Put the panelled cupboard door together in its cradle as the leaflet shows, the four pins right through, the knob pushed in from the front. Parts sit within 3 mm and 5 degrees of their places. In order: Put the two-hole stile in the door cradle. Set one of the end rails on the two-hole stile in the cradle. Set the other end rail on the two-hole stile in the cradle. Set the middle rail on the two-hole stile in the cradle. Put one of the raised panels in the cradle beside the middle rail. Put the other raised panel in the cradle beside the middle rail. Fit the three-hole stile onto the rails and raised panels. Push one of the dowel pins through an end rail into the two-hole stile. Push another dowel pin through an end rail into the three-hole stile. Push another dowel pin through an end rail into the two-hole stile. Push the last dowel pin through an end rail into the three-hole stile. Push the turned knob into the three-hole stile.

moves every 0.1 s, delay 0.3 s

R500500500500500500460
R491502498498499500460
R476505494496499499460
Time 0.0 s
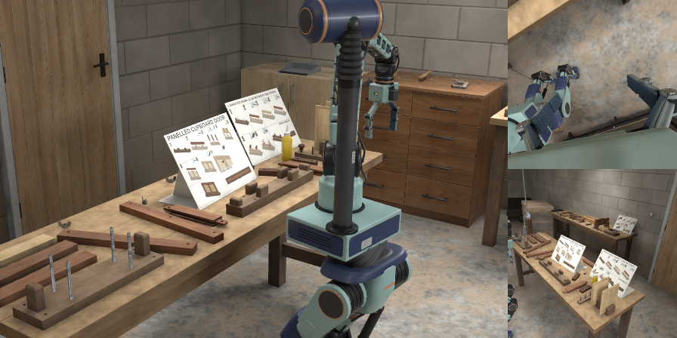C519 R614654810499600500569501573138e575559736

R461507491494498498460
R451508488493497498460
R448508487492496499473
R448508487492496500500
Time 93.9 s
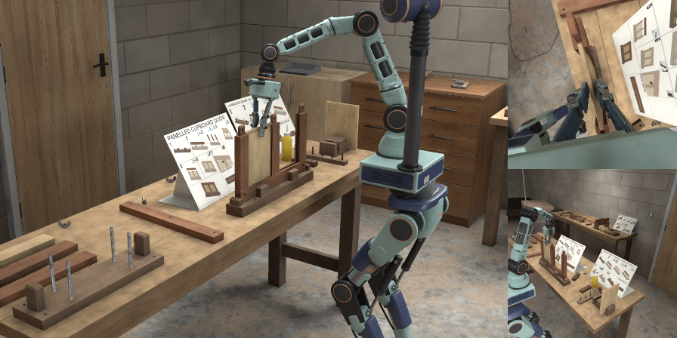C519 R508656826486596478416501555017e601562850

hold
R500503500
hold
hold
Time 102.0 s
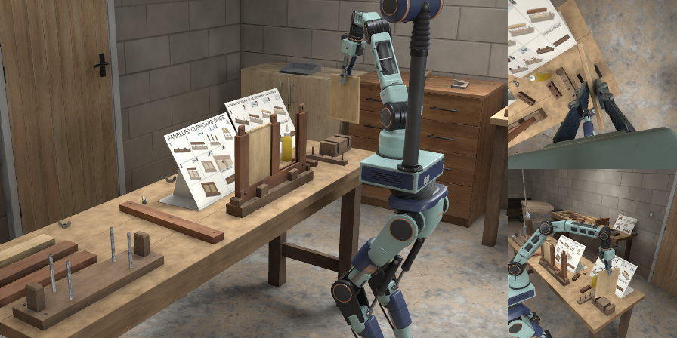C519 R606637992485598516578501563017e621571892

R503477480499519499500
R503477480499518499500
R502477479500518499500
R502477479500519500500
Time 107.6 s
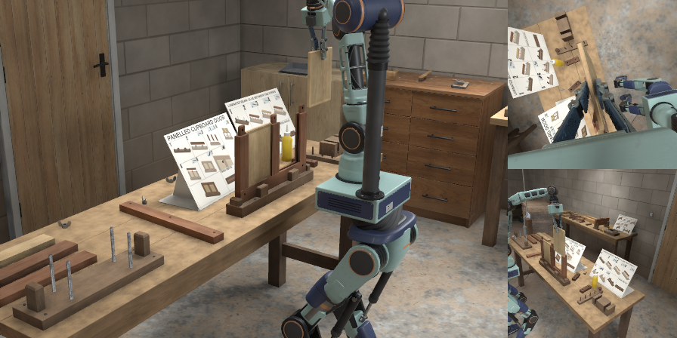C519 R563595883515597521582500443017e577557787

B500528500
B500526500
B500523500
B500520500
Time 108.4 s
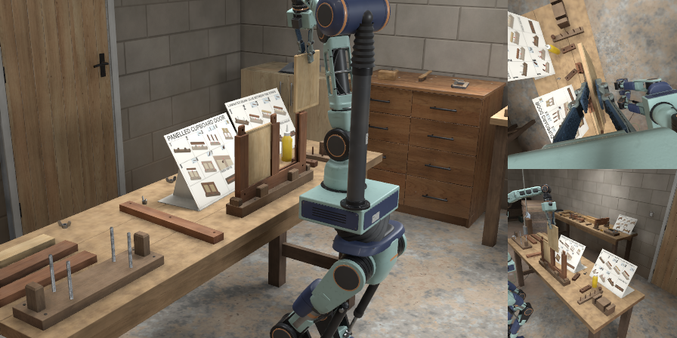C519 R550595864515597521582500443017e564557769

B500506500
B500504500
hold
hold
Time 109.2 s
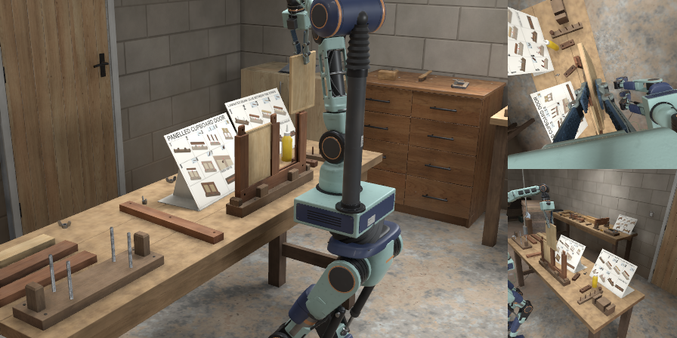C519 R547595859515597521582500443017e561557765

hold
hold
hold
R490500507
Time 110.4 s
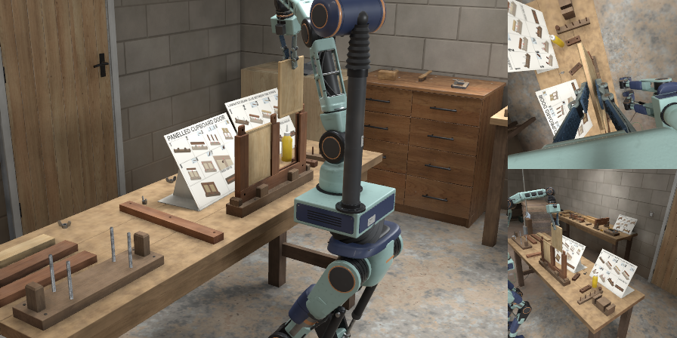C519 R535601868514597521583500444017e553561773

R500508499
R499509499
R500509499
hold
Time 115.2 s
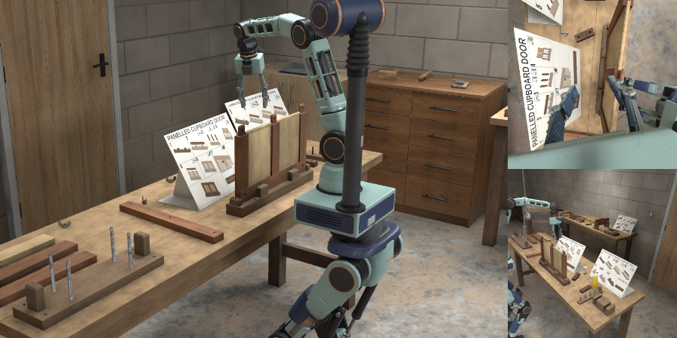C519 R498637849509598518598494482071e546561768

R469522464497486500500
R471523463496486501500
R472524463496486501500
R474525462497485501500
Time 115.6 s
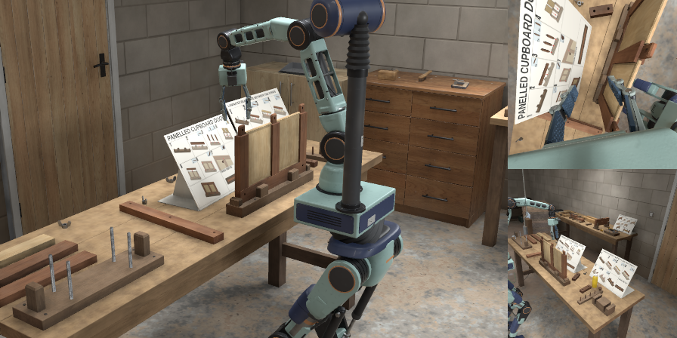C519 R484646833507599515600493503071e543561765

R474524461497486500500
R474524460497486500500
R474524462497486501500
R475523461497486501500
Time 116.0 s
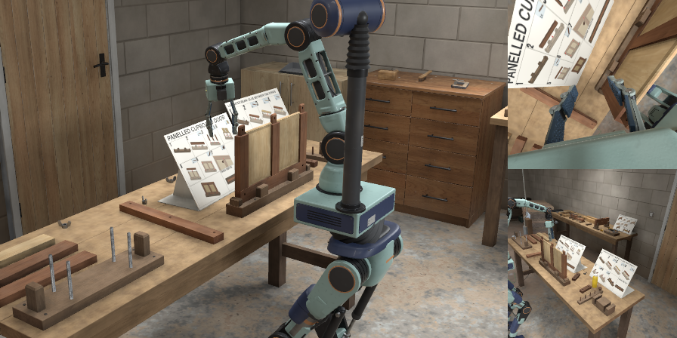C519 R472656816504599511597494525071e541562763

R475523461497485500500
R474523460497485500500
R474522460497485500500
R474521461497485500500
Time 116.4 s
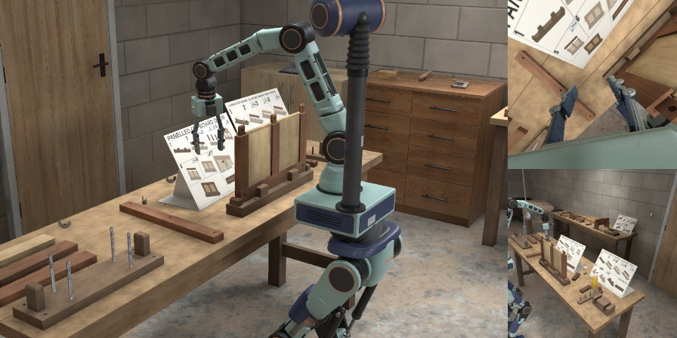C519 R462667799502600508589495546071e535564761

R473521460497485501500
R473521460497486501500
R474519463498487501500
R477517468498488500500
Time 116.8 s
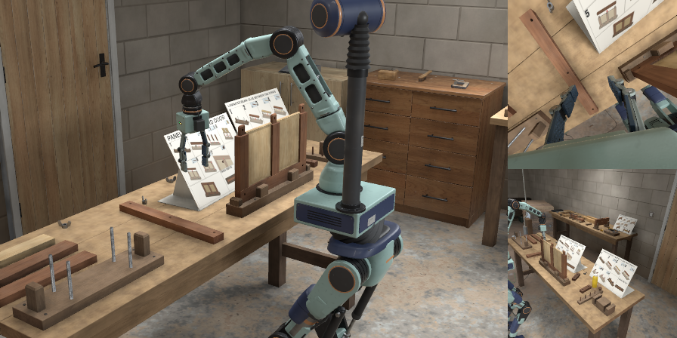C519 R450677781501600504576497565071e527568759

R483513475498490500500
R489508485499494501500
R496503494
hold
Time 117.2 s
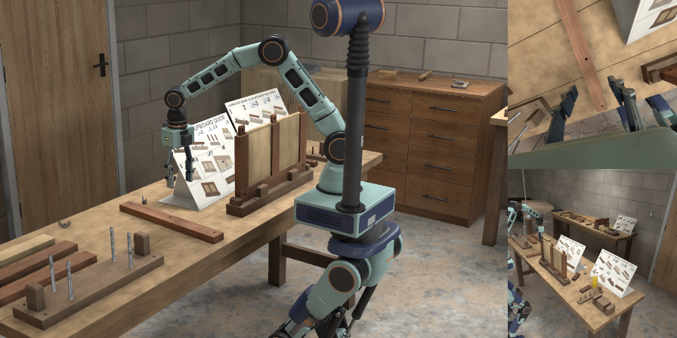C519 R441684766501600501563499578071e518574757

hold
R500500500
R495504504
R488510512499500499500
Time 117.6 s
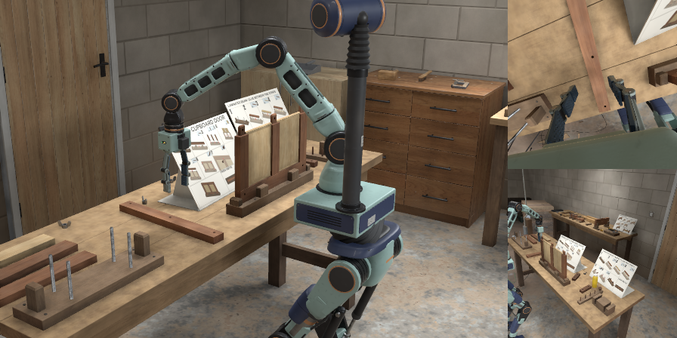C519 R440685765500600501561500579071e517574757

R480518520
R474522524
R472525525
R473528526500500500500
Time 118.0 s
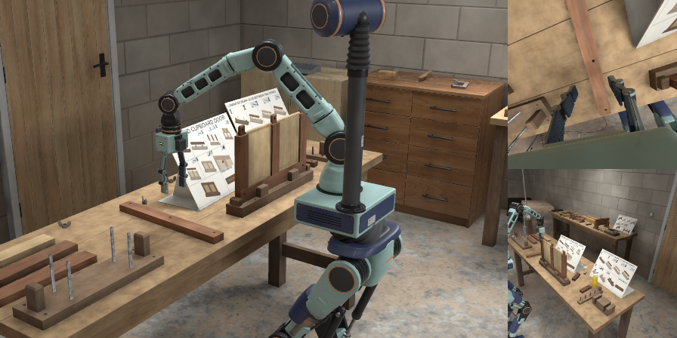C519 R435689769501600500561500579071e512579760

R476529523
R479528520
R486525513
R493523506500500501500
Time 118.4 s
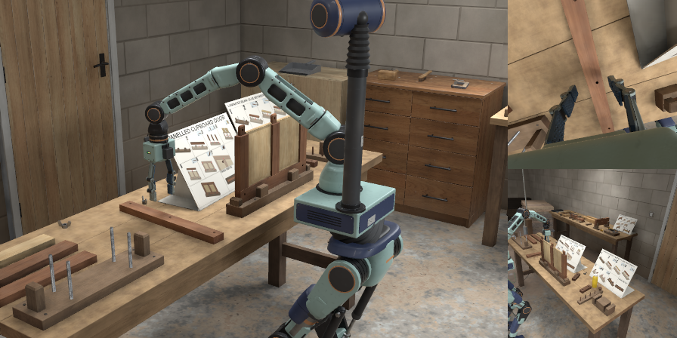C519 R423701780502600499561500579071e500594766

R498516501
R500508500
hold
hold
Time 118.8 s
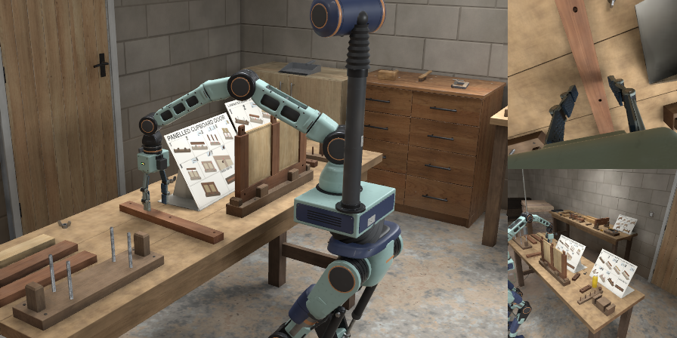C519 R419711784502600499561500579072e495602768

hold
R500506500
R500512500
R500515501
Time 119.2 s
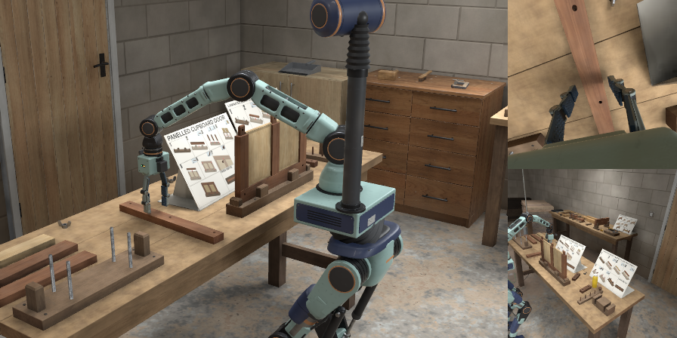C519 R419711784501600499561500579071e496602768

R500513501
R500507500
hold
R500500500
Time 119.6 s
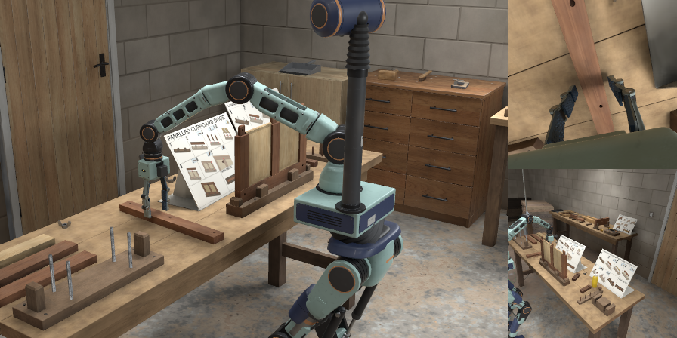C519 R419717784501600499561500579072e494605768

R500500500501500500460
R500500500501500500460
R500500500500500500460
R500500501500500500460
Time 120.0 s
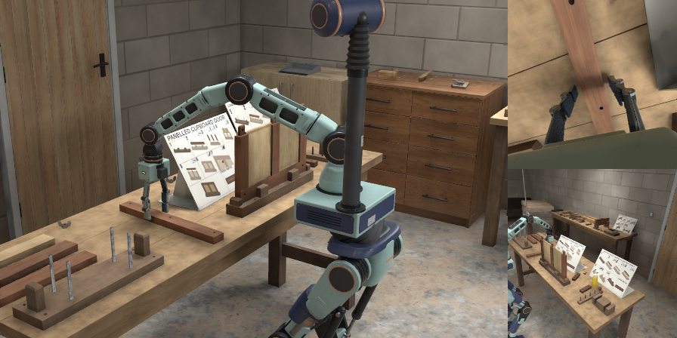C519 R419717784501600500561500579071e494605768

R500500500500500500460
R500500500500500500490
R500500500500500500490
R500500500500500500490
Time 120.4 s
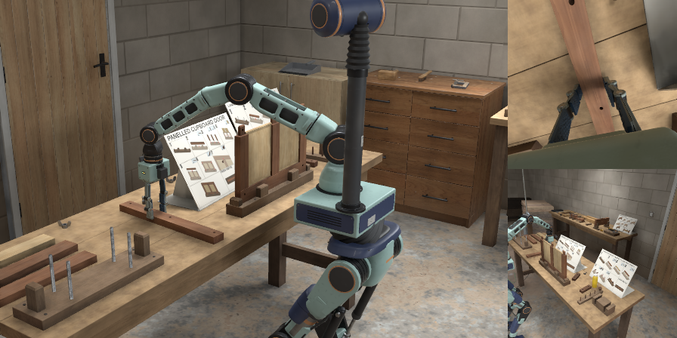C519 R419717784501600500561500579049e494605768

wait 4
R500490500
R500479500
R497467498499501501500
R494462495497502503500
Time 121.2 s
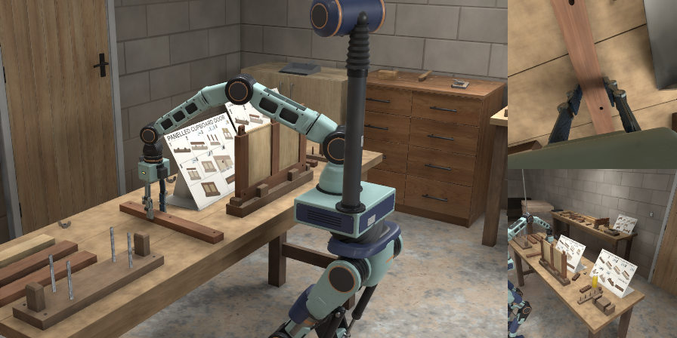C519 R419716784501600500561500579049e494604768

R486458490495503508500
R479459486493504512500
R475463484491504513500
R475469483491505514500
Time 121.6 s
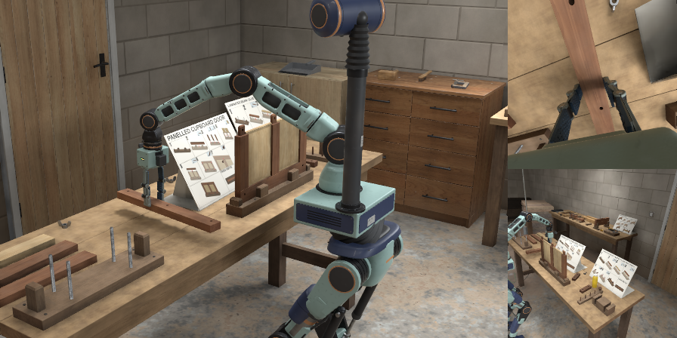C519 R416701782494600496563507577049e499596768

R474471484491506515500
R475469484491506515500
R476467487492506515500
R476464488492507515500
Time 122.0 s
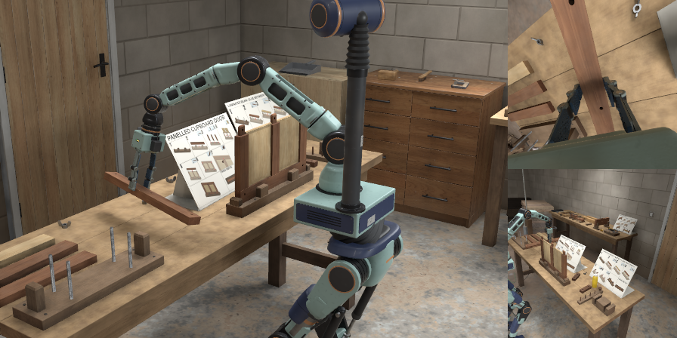C519 R404687774472595485565530569049e505589770

R478461489492507514500
R479460491492507514500
R481459493492508514500
R484457494492509514500
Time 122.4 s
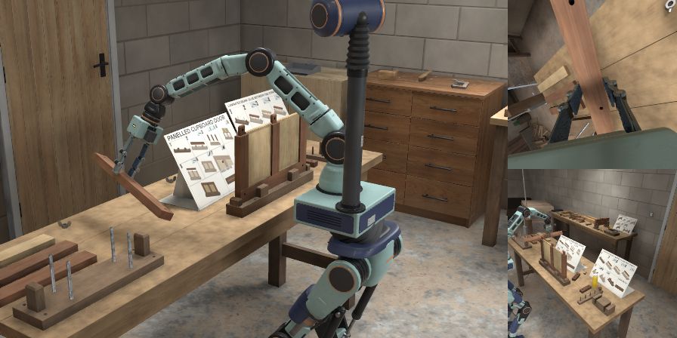C519 R394671768449584479563552558049e511583771

R485456496493509514500
R487456498494509514500
R490456500494510514500
R493456501493511513500
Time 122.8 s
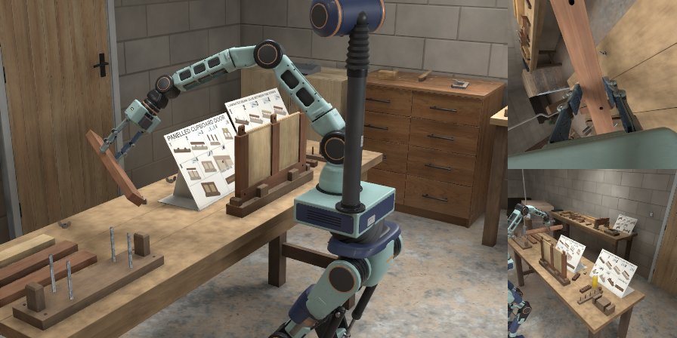C519 R386653766430568479557571542049e518577772

R496456503494511513500
R498457506494511513500
R502459507494511513500
R505461509495511512500
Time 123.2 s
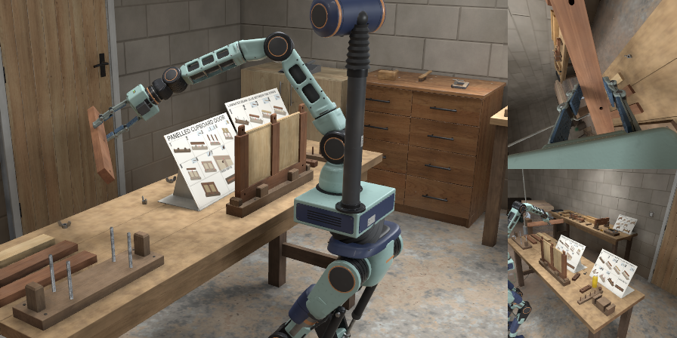C519 R382635767415551488547584527049e526571771

R509464509496512512500
R512466510495513512500
R516469511496513511500
R519472512497513511500
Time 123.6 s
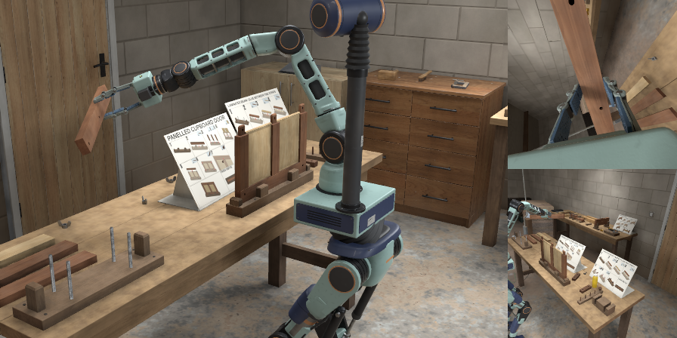C519 R384618770406534502534593513049e534567773

R524476512497514510500
R528479513498515510500
R532482513499515509500
R535486513499516509500
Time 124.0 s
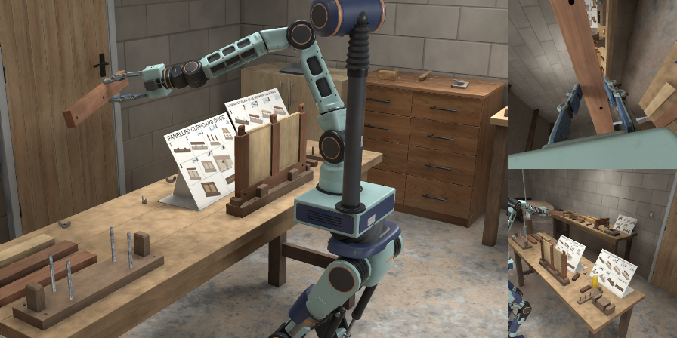C519 R393606776404519521520598502049e542563771

R538489512500516508500
R537492511501515507500
R532495509501512506500
R524498507501508504500
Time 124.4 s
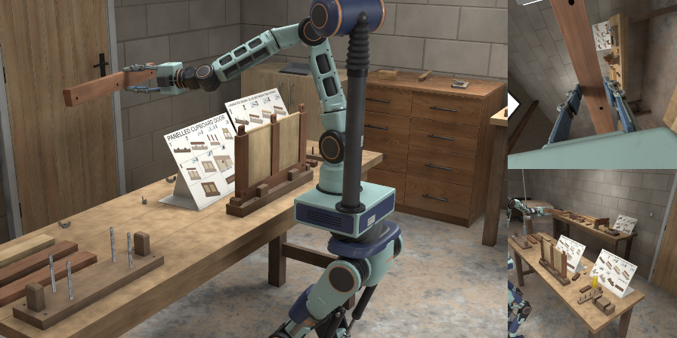C519 R408600782410507544507600498049e550559762

R513498504500505502500
hold
R499499500500500501500
hold
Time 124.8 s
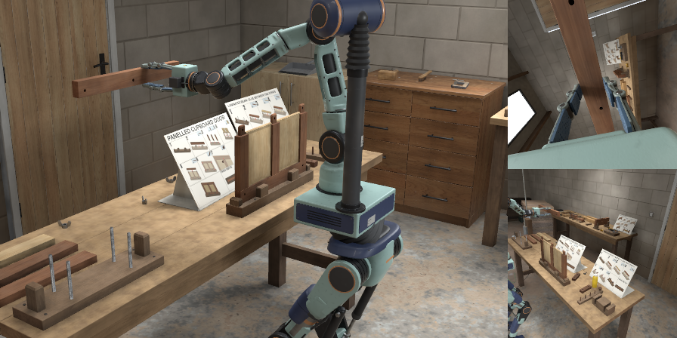C519 R419599785417501556501600499049e554557757

hold
hold
B499499500
B498496500
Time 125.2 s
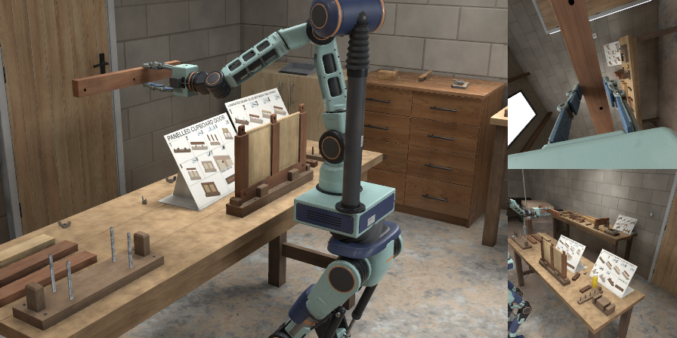C519 R419599785417501556501600500049e554557758

B497493500
R501499500 B496491500
B495488500
R501499499500501502500 B493485500
B492483500
